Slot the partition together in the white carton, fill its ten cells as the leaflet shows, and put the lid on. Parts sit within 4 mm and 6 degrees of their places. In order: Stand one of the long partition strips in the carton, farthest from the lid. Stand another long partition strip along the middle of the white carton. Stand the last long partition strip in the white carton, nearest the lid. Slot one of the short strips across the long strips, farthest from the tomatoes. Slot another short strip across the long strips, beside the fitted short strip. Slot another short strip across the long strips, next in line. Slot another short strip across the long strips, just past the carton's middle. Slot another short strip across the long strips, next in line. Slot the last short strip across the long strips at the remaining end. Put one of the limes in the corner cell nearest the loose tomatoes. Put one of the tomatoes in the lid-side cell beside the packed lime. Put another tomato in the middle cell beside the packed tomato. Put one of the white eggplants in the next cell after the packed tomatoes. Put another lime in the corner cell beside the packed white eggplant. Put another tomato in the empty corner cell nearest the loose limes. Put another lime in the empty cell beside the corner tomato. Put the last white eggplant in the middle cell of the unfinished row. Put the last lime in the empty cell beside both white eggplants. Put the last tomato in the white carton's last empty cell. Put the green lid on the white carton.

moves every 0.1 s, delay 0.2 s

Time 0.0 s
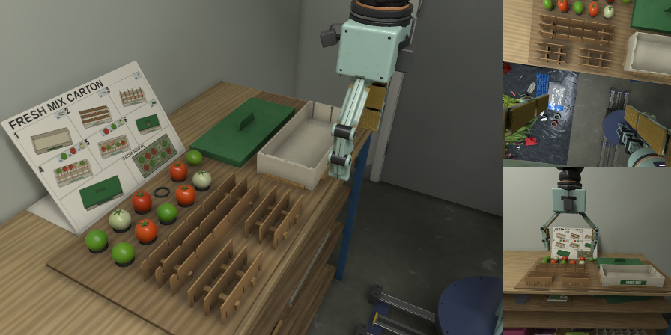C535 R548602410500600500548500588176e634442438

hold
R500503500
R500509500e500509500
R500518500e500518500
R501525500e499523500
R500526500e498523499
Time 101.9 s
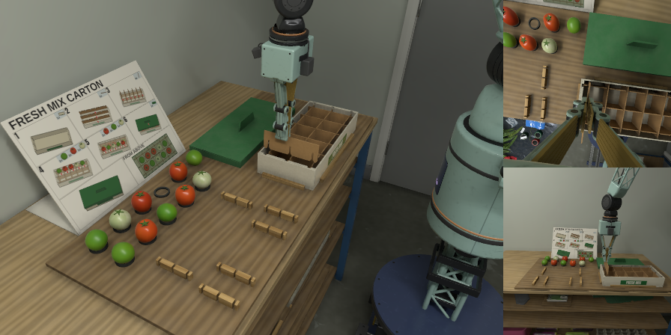C535 R521634484500600500548500588002e589453489

hold
hold
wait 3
R500504501
R500508501
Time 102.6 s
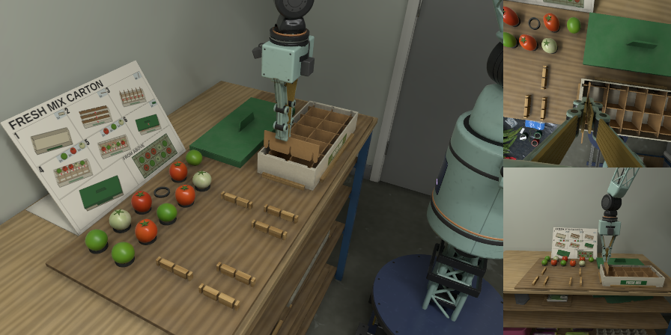C535 R521634484500600500548500588002e589453489

R499511500
R500511500
R500513500
R500515500
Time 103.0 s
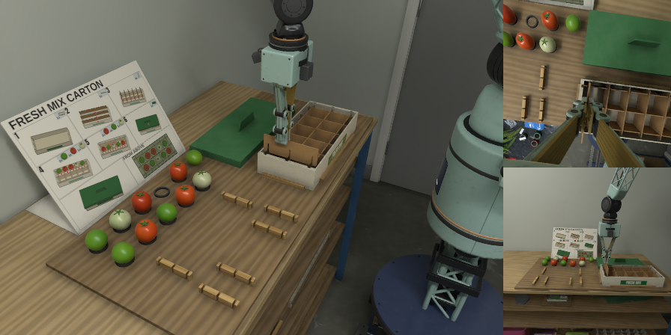C535 R521638484500600500548500588002e587455489

R500516500
R501516500
R500515500
R500514500
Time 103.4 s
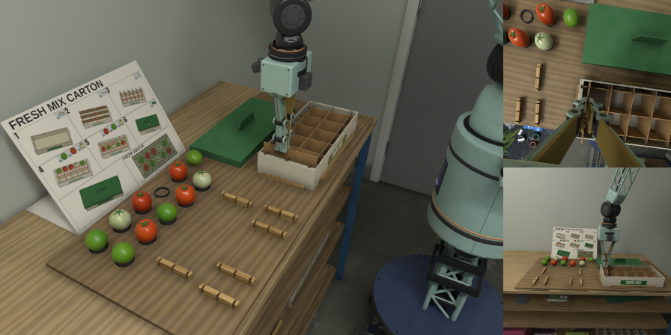C535 R521644484500600500548500588002e582458488

R500510500
R500507500
hold
R500501500
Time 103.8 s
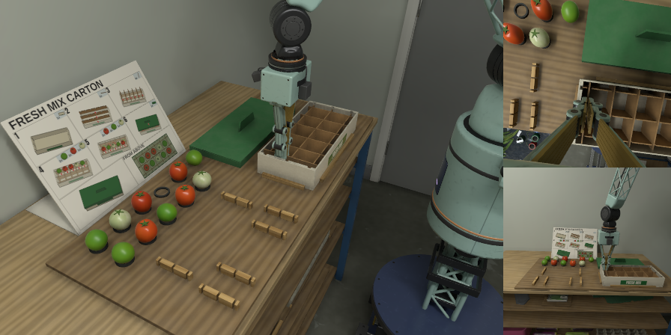C535 R521650484500600500548500588002e577461488

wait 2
R501500501
R501500502500500500510
R501500502500500500506
hold
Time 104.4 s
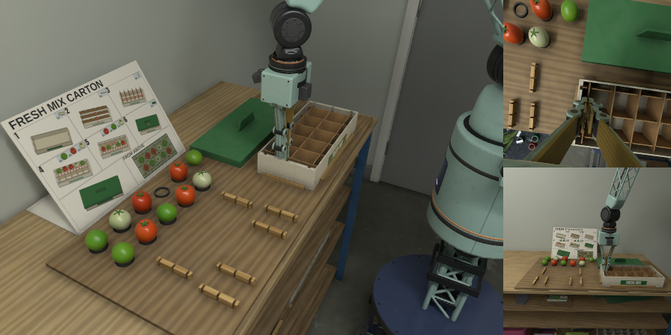C535 R521650484500600500548500588002e577462488

hold
hold
hold
hold
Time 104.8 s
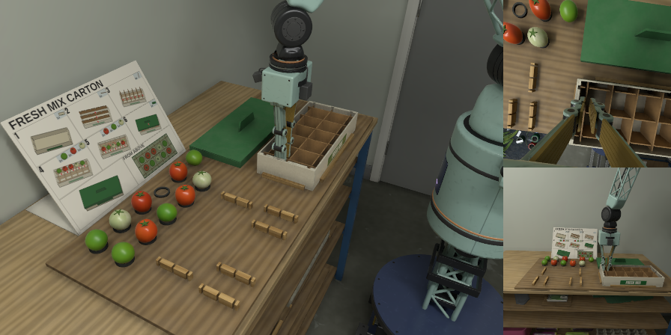C535 R521650485500600500548500588012e577461488

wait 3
R500493500
R498485500500499500540
R490479502500497500540
R480479504500494500540
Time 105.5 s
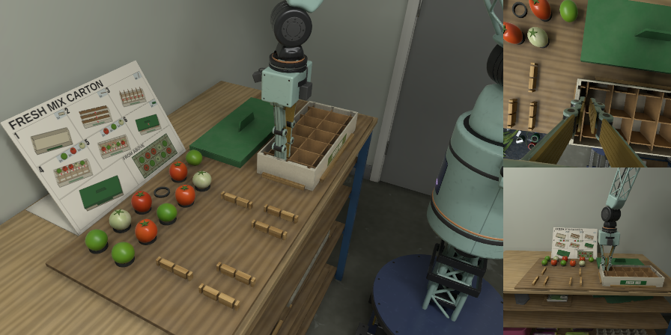C535 R521649485500600500548500588012e578461488

R472485505500489499532
R467492506500484499500
R465498506500481500500
R465500506500481501500
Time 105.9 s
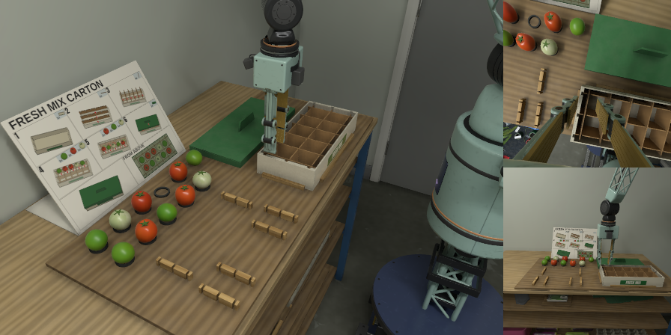C535 R514641486500600500540500592055e581459490

R466500506500482501500
R465501506500482501500
R466500506500482501500
R466501506500481501500
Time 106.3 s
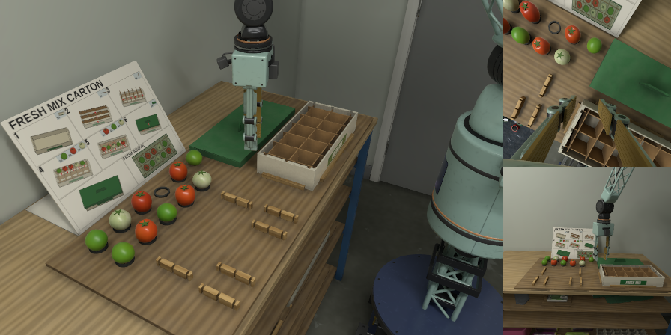C535 R499640489501600500513500599059e573464491

R466501506500481502500
R466501506500482502500
R466500506500482502500
R465502506501482502500
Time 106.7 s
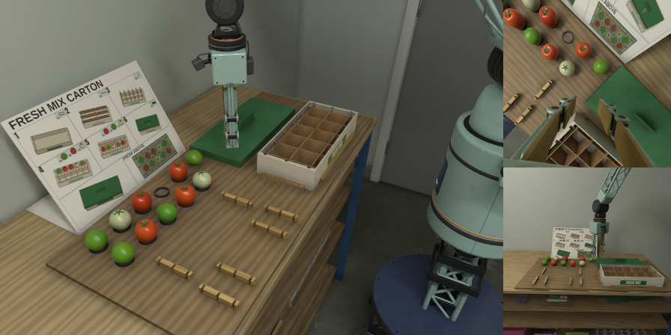C535 R485640491501600499485501599059e565470493

R466505506501482502500
R467508506500482501500
R471513506500483501500
R475517504500485502500
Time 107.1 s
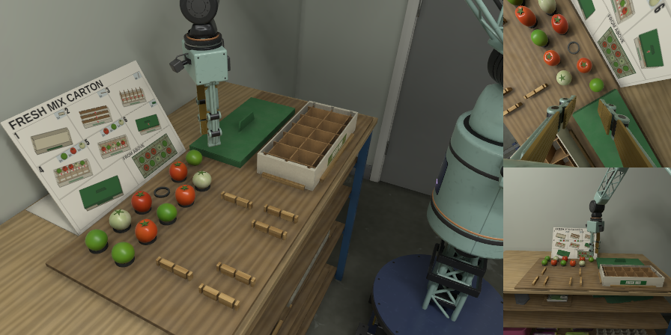C535 R470641494501600500459500591059e557478494

R484517502500491502500
R493514501
R498508500
hold
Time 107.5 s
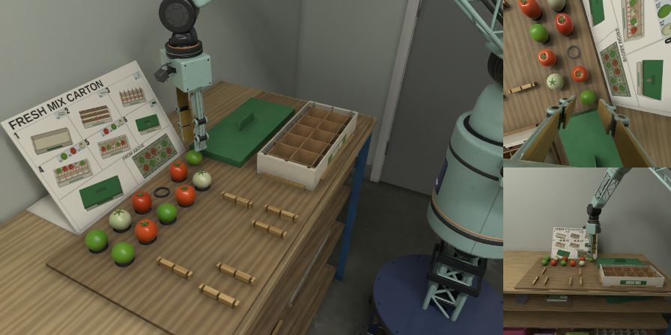C535 R460647496502600500440501580059e549487496

hold
hold
hold
hold
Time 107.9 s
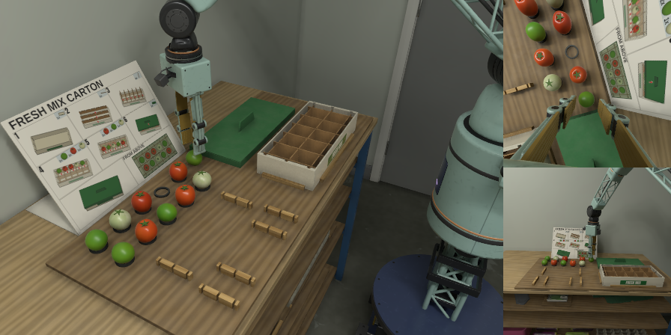C535 R459649496501600500440500580059e548487496

hold
R500504499
R500509498
R500514498
R500515499
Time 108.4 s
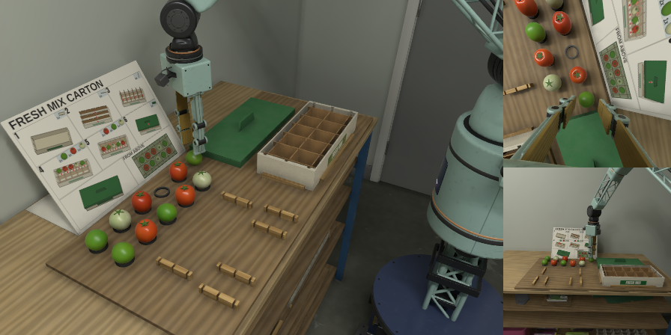C535 R459650496500600500440500580059e548488496

R500513499
R500509500
hold
hold
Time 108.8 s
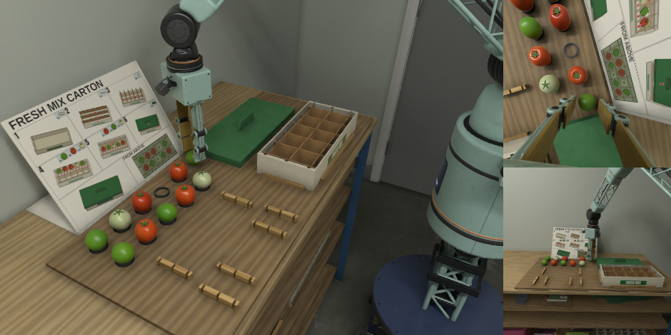C535 R459656495501600500440500580059e545491495

hold
R500500500500500500479
hold
hold
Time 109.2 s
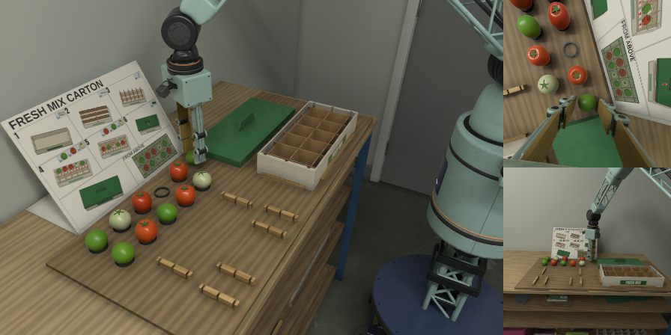C535 R459656495500600500440500580059e545491495

hold
hold
hold
hold
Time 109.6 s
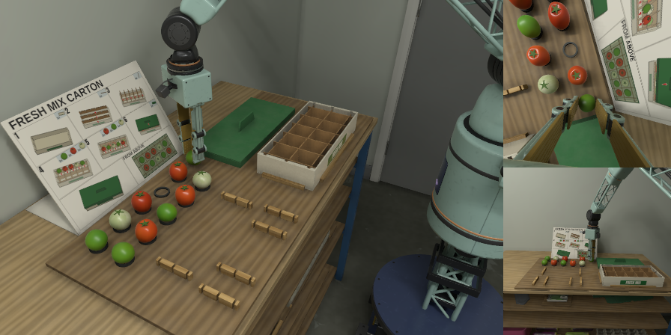C535 R459656495500600500440500580045e545491495

hold
R500492500500500500504
R501483499
R505468499
R511460499
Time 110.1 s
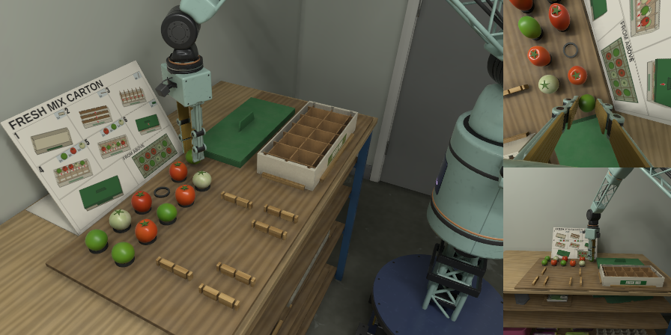C535 R459654495500600500440500580044e546491495

R525461499
R539471498
R549482498
R552489497
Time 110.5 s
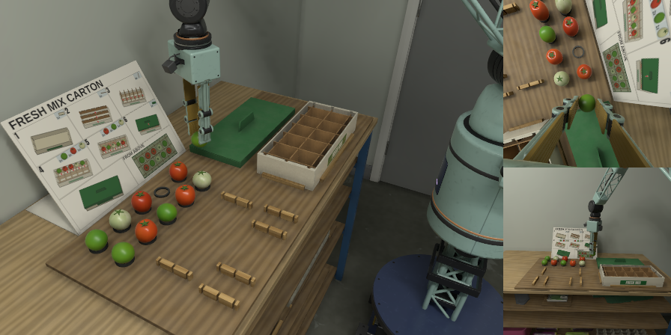C535 R467639495499600500440499580044e555480495

R554495497
R554499497
R554500498
R554500497
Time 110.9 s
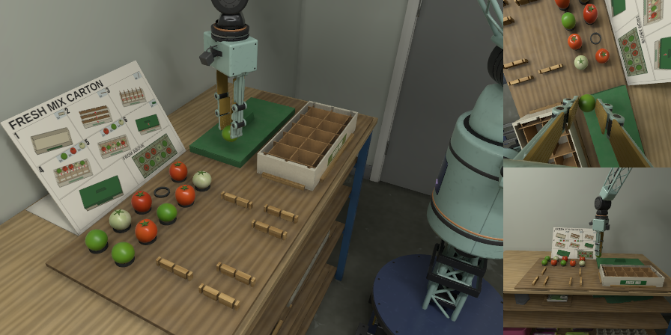C535 R489635493498600500441499580044e570466494

R554500497
R551502498500500498500
R542507498
R530514498
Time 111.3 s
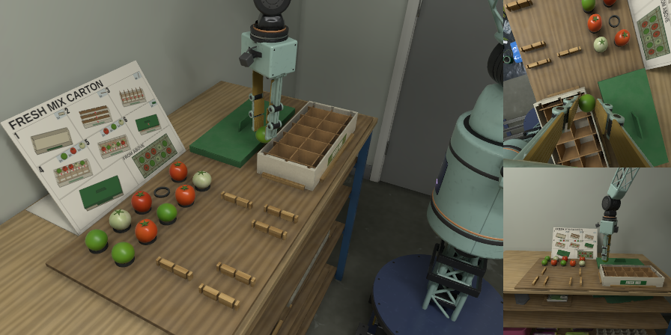C535 R512635492498600500441499580044e583457493

R515522499
R505527500
R500524500
R499516500
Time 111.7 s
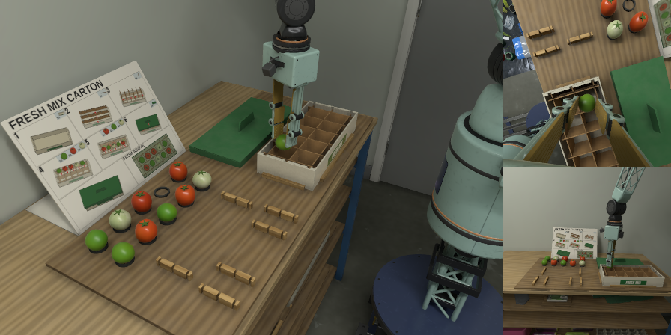C535 R523642491499600500440500580044e585456493

R500506500
R500502500500500501510
R501500500500500500503
hold
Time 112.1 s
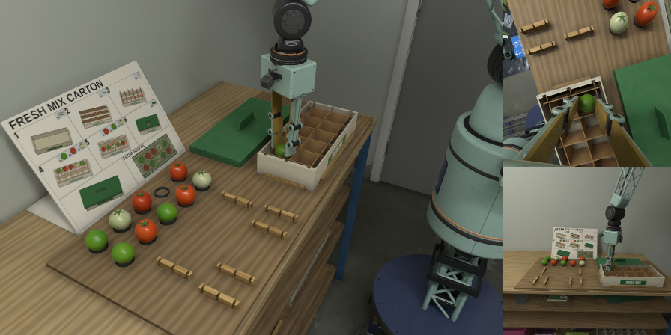C535 R522648491500600500441500580044e579460493

hold
hold
hold
hold
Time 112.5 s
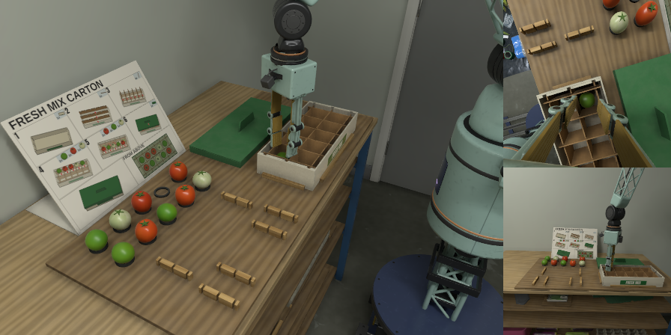C535 R523648491500600500441500580054e579460493

hold
hold
R499493500500500500511
R495485499
